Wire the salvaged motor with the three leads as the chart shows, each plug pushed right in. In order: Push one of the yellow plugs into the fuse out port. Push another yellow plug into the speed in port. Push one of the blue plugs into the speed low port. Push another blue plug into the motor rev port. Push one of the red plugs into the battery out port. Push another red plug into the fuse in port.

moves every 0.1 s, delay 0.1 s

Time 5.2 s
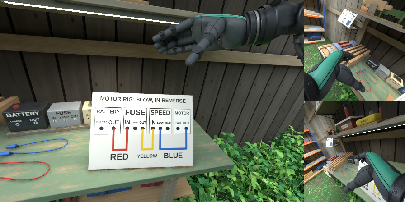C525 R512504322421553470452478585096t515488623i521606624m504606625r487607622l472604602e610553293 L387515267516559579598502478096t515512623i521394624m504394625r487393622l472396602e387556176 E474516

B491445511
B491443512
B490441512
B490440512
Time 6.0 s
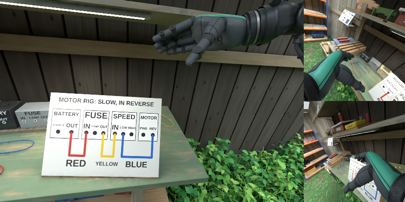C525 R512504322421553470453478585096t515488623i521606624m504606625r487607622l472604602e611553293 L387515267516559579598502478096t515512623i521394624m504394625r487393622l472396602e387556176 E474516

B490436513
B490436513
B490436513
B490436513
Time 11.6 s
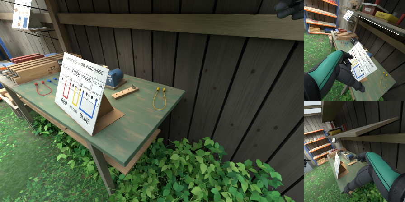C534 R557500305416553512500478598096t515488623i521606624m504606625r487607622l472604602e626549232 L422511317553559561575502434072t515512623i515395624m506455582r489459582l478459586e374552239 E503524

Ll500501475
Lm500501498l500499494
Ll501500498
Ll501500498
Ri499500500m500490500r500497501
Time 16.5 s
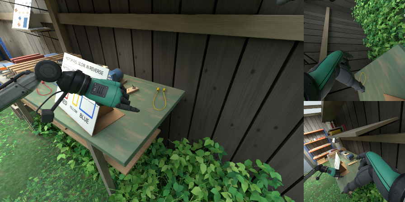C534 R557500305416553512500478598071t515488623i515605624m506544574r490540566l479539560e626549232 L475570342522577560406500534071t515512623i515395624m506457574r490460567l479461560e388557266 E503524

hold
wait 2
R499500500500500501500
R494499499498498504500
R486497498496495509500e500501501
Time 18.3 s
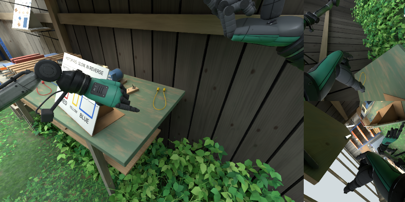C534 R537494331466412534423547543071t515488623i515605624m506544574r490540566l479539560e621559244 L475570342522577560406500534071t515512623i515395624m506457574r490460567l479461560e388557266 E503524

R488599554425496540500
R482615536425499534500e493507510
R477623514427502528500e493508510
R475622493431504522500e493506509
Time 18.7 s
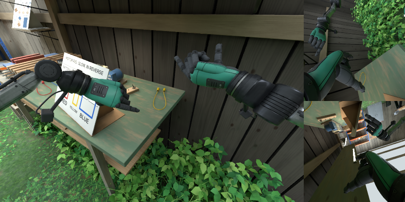C534 R532541349497478598402521502071t515488623i515605624m506544574r490540566l479539560e618562248 L475570342522577560406500534071t515512623i515395624m506457574r490460567l479461560e388557266 E503524

R477612476437506517500e494503509
R480597464444507513500e495503508
R485580460452508508500e495503508
R489561461461507505500e495502506
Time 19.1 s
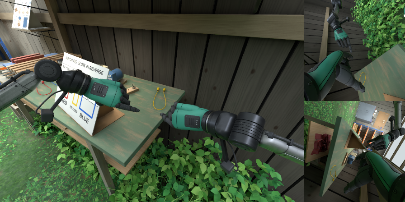C534 R524582339503549587400502503071t515488623i515605624m506544574r490540566l479539560e616564250 L475570342522577560406500534071t515512623i515395624m506457574r490460567l479461560e388556266 E503524

R492543467470505503500e496502505
R495528476480504502500e497502504
R498514488489502500500
hold
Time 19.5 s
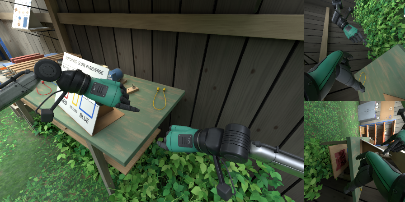C534 R521600326506578563401500510071t515488623i515605624m506544574r490540566l479539560e614565252 L475570342522577560406500534071t515512623i515395624m506457574r490460567l479461560e388557266 E503524

R500500500499500500500
hold
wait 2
B502497501
B508492503
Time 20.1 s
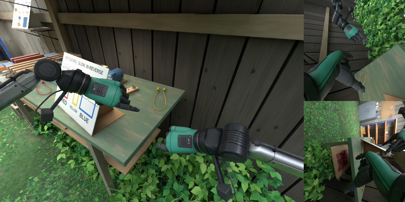C534 R521600325506579561401500510071t515488623i515605624m506544574r490540566l479539560e614565253 L475570342522577560406500534071t515512623i515395624m506457574r490460567l479461560e388557266 E503524

B513487505
L503501502500500500500 B513486505
L502501502
B502497501
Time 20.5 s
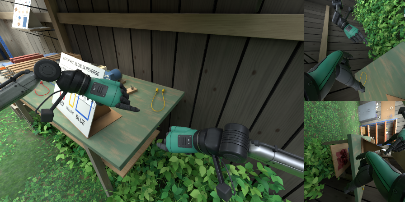C535 R521600325506579561401500510071t515488623i515605624m506544574r490540566l479539560e613565251 L474570341522577560406500534071t515512623i515395624m506457574r490460567l479461560e387556265 E503524

B501500501
B502499502
B502498501
B503496501
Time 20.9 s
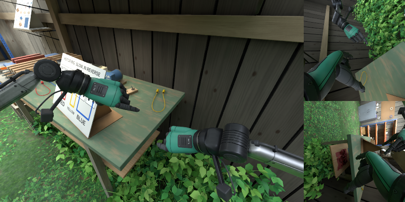C534 R522600326506579561401500510071t515488623i515605624m506544574r490540566l479539560e615565253 L475570342522576561406500534071t515512623i515395624m506457574r490460567l479461560e389557266 E503524

B504496501
B504496502
B504495502
L499500500 B505494502
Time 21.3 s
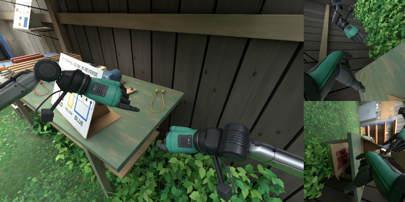C534 R521600325506579561401500510071t515488623i515605624m506544574r490540566l479539560e614565253 L475570342522577560406500534071t515512623i515395624m506457574r490460567l479461560e388557266 E503524

B506494502
B506494503
B507493503
B507493503
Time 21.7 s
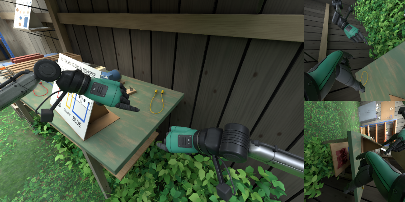C534 R521600325506579561401500510071t515488623i515605624m506544574r490540566l479539560e614565252 L475570342522577560406500534071t515512623i515395624m506457574r490460567l479461560e388557266 E503524

B507492503
B507492503
B508492503
B508492503
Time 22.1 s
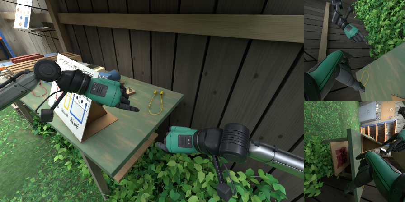C534 R521600325506579561401500510071t515488623i515605624m506544574r490540566l479539560e614565253 L475570342522577560406500534071t515512623i515395624m506457574r490460567l479461560e388557266 E503524

B508492503
B508492503
B508492503
B507492504
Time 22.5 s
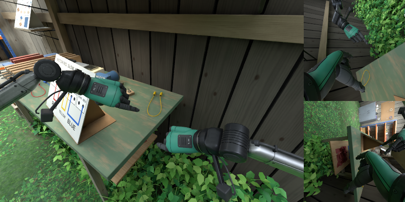C534 R521600325506579561401500510071t515488623i515605624m506544574r490540566l479539560e614565253 L475570342522577560406500534071t515512623i515395624m506457574r490460567l479461560e388557266 E503524

B507492503
B507492503
B507492503
B507493503
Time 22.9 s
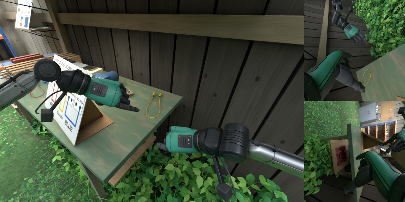C534 R521600325506579561401500510071t515488623i515605624m506544574r490540566l479539560e614565252 L475570342522577560406500534071t515512623i515395624m506457574r490460567l479461560e388557266 E503524

B507494502
B506494502
B505494502
B504495502
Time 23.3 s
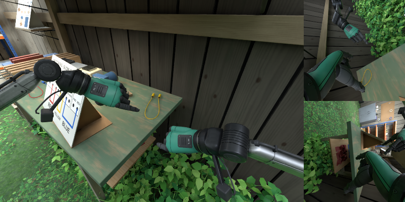C534 R521600325506579561401500510071t515488623i515605624m506544574r490540566l479539560e614565252 L475570342522577560406500534071t515512623i515395624m506457574r490460567l479461560e388557265 E503524

B504496502
B504497502
B503497501
B502498501
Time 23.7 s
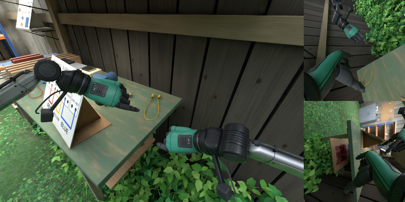C534 R521600325506579561401500510071t515488623i515605624m506544574r490540566l479539560e614565253 L475570342522577560406500534071t515512623i515395624m506457574r490460567l479461560e388557266 E503524

B501498501
hold
hold
hold
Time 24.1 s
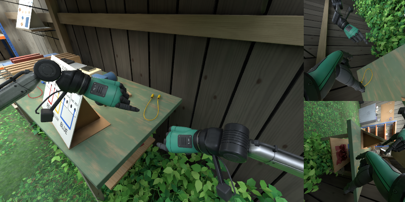C534 R521600325506579561401500510071t515488623i515605624m506544574r490540566l479539560e614565253 L475570342522577560406500534071t515512623i515395624m506457574r490460567l479461560e388557266 E503524

hold
hold
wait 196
B500500498
B500500491
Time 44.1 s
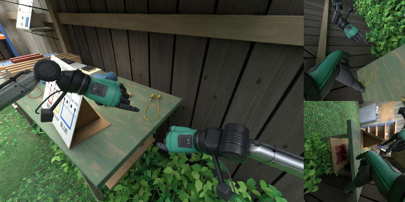C534 R521600325506579561401500510071t515488623i515605624m506544574r490540566l479539560e614565253 L475570342522577560406500534071t515512623i515395624m506457574r490460567l479461560e388557266 E503524

B500500479
B500500466
B500499455
B499499444
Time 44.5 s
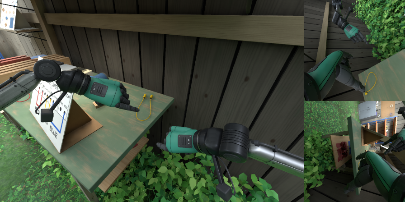C534 R521600325506579561401500510071t515488623i515605624m506544574r490540566l479539560e613565255 L475570342522577560406500534071t515512623i515395624m506457574r490460567l479461560e387557264 E503524

B499499435
B499500427
B500500423
B499500420
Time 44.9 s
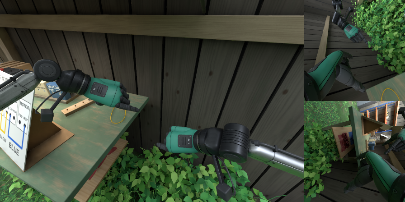C534 R521600325506579561401500510071t515488623i515605624m506544574r490540566l479539560e613565256 L475570342522577560406500534071t515512623i515395624m506457574r490460567l479461560e386557263 E503524

B499499419
B499499420
B500499424
B500499430
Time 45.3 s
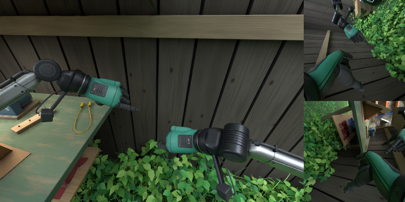C534 R521600325506579561401500510071t515488623i515605624m506544574r490540566l479539560e614565253 L475570342522577560406500534071t515512623i515395624m506457574r490460567l479461560e388557266 E503524

B500499438
B499500448
B499500459
B500500471
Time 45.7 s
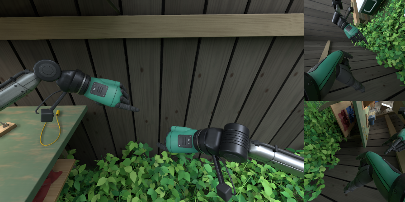C534 R521600325506579561401500510071t515488623i515605624m506544574r490540566l479539560e614565253 L475570342522577560406500534071t515512623i515395624m506457574r490460567l479461560e388557266 E503524

B500500484
hold
hold
hold
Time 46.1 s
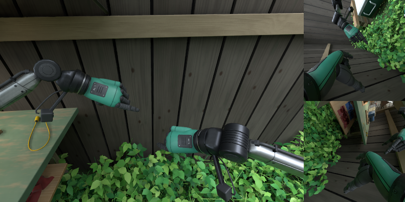C534 R521600325506579561401500510071t515488623i515605624m506544574r490540566l479539560e614565252 L475570342522577560406500534071t515512623i515395624m506457574r490460567l479461560e388557266 E503524

hold
R500503500e500506500 L500503500e502508501
R500511500e499517500 L500511501e504522503
R500520500499500500500e499530501 L501521501499500500500e506536506
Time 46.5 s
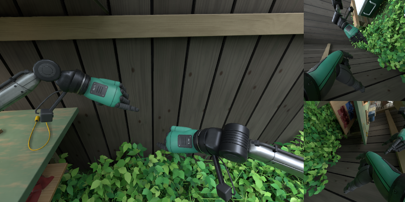C535 R521600325506579561401500510071t515488623i515605624m506544574r490540566l479539560e614565252 L474570341522577560406500534071t515512623i515395624m506457574r490460567l479461560e388557266 E503524

R500526501e499537501 L501528501e506543506
R500530501e499538501 L500531501499500500500e505543505
R500526500e500534501 L500527501e503538505
R500521500e501531503 L500521499e503534506
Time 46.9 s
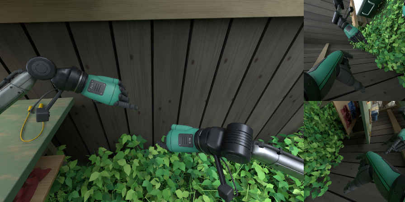C538 R521600319506580560400500510071t515488623i515605624m506544574r490540566l479539560e613569246 L474570336522577559406501534071t515512623i515395624m506457574r490460567l479461560e390564261 E503524

R501519500e501530503 L500518499e502533507
R501518500e501531504 L500518499e502533507
R500513500e501531505 L500514499e503532509
R500505499501500500500e500524505 L501504498501500500500e504524509
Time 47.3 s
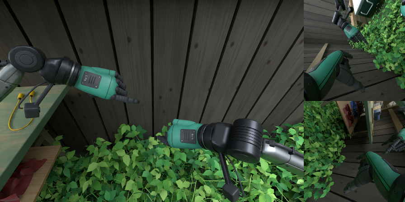C541 R521596314506579560400500510071t515488623i515605624m506544574r490540566l479539560e613567242 L474566330522577560406500534071t515512623i515395624m506457574r490460567l479461560e391563258 E503524

R500499499 Le503511506
hold
hold
hold
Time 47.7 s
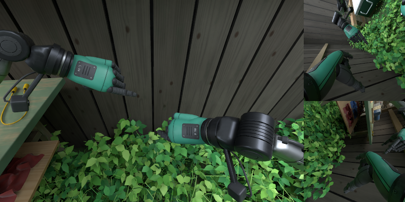C542 R521591312506579561400500510071t515488623i515605624m506544574r490540566l479539560e613569242 L474561328522577560406500534071t515512623i515395624m506457574r490460567l479461560e391565259 E503524

hold
hold
R500500500
hold
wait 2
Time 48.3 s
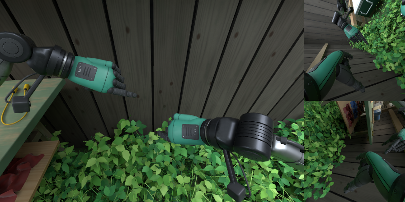C542 R521592312506579561400500510071t515488623i515605624m506544574r490540566l479539560e613569242 L474562328522577560406500534071t515512623i515395624m506457574r490460567l479461560e391565258 E503524

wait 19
E502499
E517491
E539477
E557466
E556466
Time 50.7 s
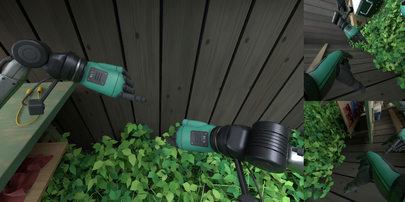C538 R530593308513579560402500521071t515488623i515605624m506544574r490540566l479539560e614570228 L486563329529577557410500544071t515512623i515395624m506457574r490460567l479461560e396566270 E510520

hold
hold
hold
hold
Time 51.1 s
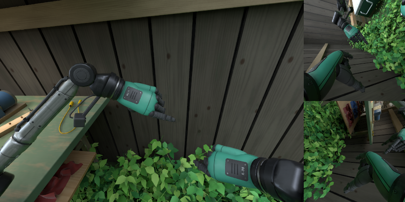C533 R540595303520579558405500533071t515488623i515605624m506544574r490540566l479539560e614573214 L498565330535577554416500555071t515512623i515395624m506457574r490460567l479461560e402568281 E517516

hold
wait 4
R512494501500501500500t500503501i500491502 L492491507500498500500t500497501i500509502
R526488502500503500500t500509502i500486502 L483482514500496500500t500491502i500514502
R539482503501504500500t500511501i500484501 L475472521501494500500t500489501i500516501
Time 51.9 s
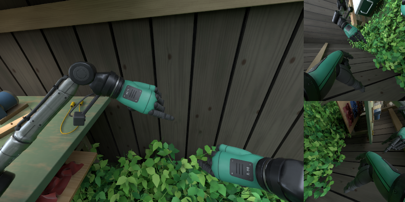C533 R545593303521579558406500535063t515491624i515597625m506544574r490540566l479539560e616569211 L495562333534577554415500553064t515509624i515403625m506457574r490460567l479461560e401567282 E517515

R547478504501505500500t500512500i500488500 L471467525500492500500t500488500i500512500
R552476505500505499500t500510500i500489500 L467463529500491500500t500490500i500511500
R553476505500505499500t500511500i500488500 L466465530500490500500t500489500i500512500
R553476505500505499500t500512500i500489500 L463469530500490500500t500488500i500511500
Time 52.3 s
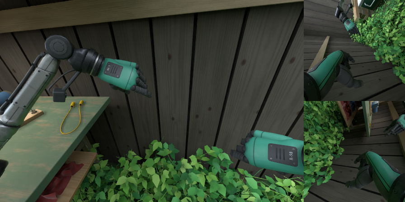C533 R566584305526578557409500541041t515506625i515580626m506544574r490540566l479539560e622556201 L482548345527577558409500542041t515494625i515420626m506457574r490460567l479461560e400560285 E517515

R553476504500506500500t500510500i500488500 L461474530500489500500t500490500i500512500
R553476505500506500500t500510500i500494500 L457482530501488501500t500490500i500506500
R553476505500506499500t500509500i500495500 L454491530501488501500t500491500i500505500
R553476505501505499500t500505500i500498500 L452500529500488500500t500495500i500502500
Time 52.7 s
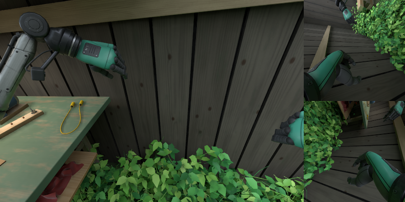C533 R585575307530578555412500548024t515517625i515571626m506543574r490540566l479539560e623548194 L467541356519577562404500529024t515483625i515429626m506457574r490460567l479461560e399556285 E517515

R553476505501505499500t500508498i501488497m500500499r500500499l500500499 L451507528500488500500t500492498i501512497m500500499r501500498l500500499
R554475505500506500500t500501500i500499500m500501500r499500500 L451510527501487501500t500499500i500501500m500499500r501500499l501500500
R553475505500506500500t500504499i500497499m500501500 L451511526501487501500t500496499i500503499
R549477504500505499500t501514497i501490497m500500498r500500498l500501498 L452512526500488500500t501487497i501510497m500500498r500500498l500499498e490495491
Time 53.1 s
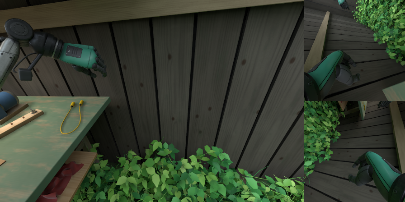C533 R608564308534577553416500554016t515524624i516565625m506544574r490540566l479539559e623543191 L446544368508576564401500512016t515476624i516435625m506456574r490460566l479461559e395554282 E517515

R542480504500505499500t500501500i500501500m500499500r500500501l500500501 L451513525500488500500t500499500i500497500m500501500r500500501l500499500
R533485503500504499500i499507501r500500501 L451515524501489501500m500500501l500500501
R524489502501503499500 L451518522501490501500i499491502
R513494501i499504501 L451521519500491500500
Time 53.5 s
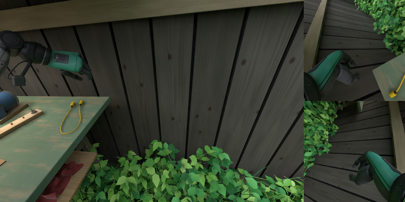C533 R625556310538577552419500559014t515526624i515568625m506543574r490540566l478539560e623544194 L423551380496576564400500494015t515475624i516432625m506456574r491460566l479461560e391553279 E517515

L451524517500491500500
R500499500 L452527515501492501500
L453528514501493501500
L457526512500494500500
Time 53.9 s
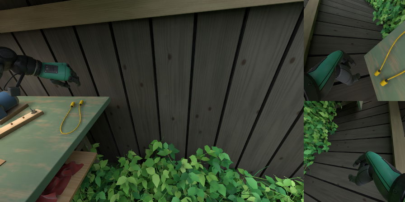C533 R626555310538576552420500560016t515525624i515569625m506543574r490540566l478539560e624544194 L403562386489576564401500483016t515475624i515432625m506456575r491460567l479461560e391553278 E517515

L463523511500495500500
L472518508500496501500
L480512506500497501500
L489505503
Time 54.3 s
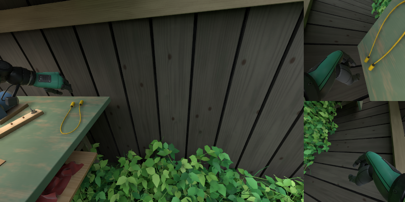C533 R626556310538576552420500560016t515525624i515569625m506543574r490540566l478539560e624544194 L391569390486577563402500478016t515475624i515432625m506456575r491460567l479461560e393553280 E517515

L496501501500499500500
L500500500
hold
hold
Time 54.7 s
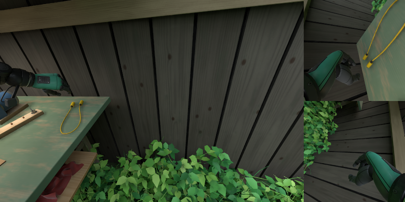C533 R626556310538576552420500560016t515525624i515569625m506543574r490540566l478539560e624544194 L389570391485577563403500477016t515475624i515432625m506456575r491460567l479461560e394553281 E517515

hold
hold
hold
R501499499 L501499500
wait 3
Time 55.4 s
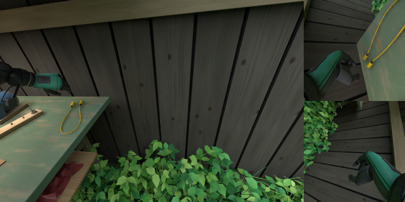C533 R627555309538576552420500560016t515525624i515569625m506543574r490540566l478539560e624544194 L389570391485577563403500477016t515475624i515432625m506456575r491460567l479461560e394553281 E517515

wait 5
L503510499
L506520499500499500500
L508527499500498500500
L507526499
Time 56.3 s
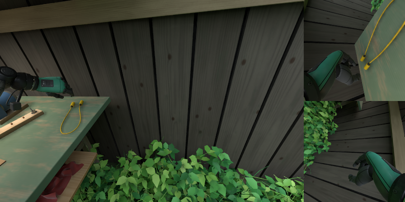C533 R627555309538576552420500560016t515525624i515569625m506543574r490540566l478539560e624544194 L391577390484577562403500476016t515475624i515432625m506456575r491460567l479461560e393557279 E517515

L505523499
L502518500
L501515500
L500513500
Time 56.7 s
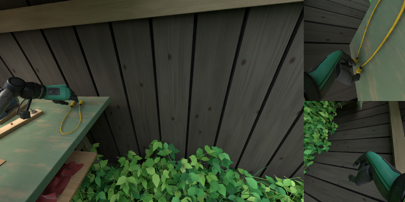C533 R627555309538576552420500560016t515525624i515569625m506543574r490540566l478539560e624544194 L393584390484577562403500475016t515475624i515432625m506456575r491460567l479461560e392560277 E517515

L500508499e497500497
Le497499497
hold
L500501500500500500500
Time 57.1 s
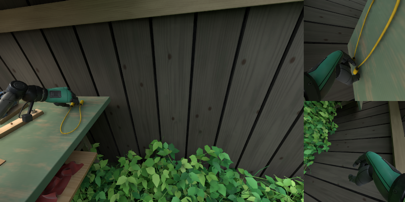C533 R627555309538576552420500560016t515525624i515569625m506543574r490540566l478539560e623544194 L393587390484576563403500475016t514475624i515431625m506456575r491460567l479461560e392560276 E517515

Lt501498500i500502500
Lt501496500i500504500
L501501499
Lt500496500i500505500
